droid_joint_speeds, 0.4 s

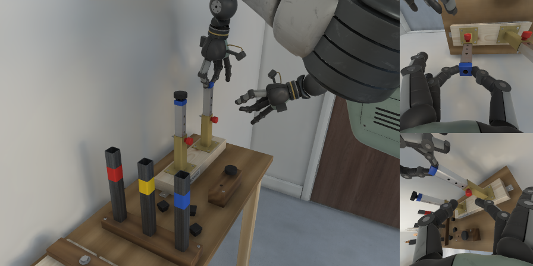R joints 81 59 -124 121 19 -19 -150, 554 -93 201, 66 65 -38, 25 -66 -71, 33, tips 0 -26 145, 23 101 130, 0 24 146, -23 102 130. L joints 112 1 -116 73 -68 18 90, 630 -12 272, 18 1 -98, -28 96 -4, 18, tips 0 17 144, 23 -78 145, 0 -19 146, -23 -78 145. Torso joints 785. Base. Camera -89 600 587, 69 -56 -47, -62 -79 3

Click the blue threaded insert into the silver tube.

[0.00, -0.02, 0.00, -0.03, -0.01, 0.01, 0.02, 0.74, 0.000, 0.000, 0.000, 0.000, 0.000, 0.000, 0.000, 0.000, 0.000, 0.000, 0.000, 0.000, -0.06, -0.03, -0.08, -0.04, 0.09, -0.01, 0.01, 0.97, 0.000, 0.000, 0.000, 0.000, 0.000, 0.000, 0.000, 0.000, 0.000, 0.000, 0.000, 0.000, 0.002, 0.000, 0.000, 0.000]
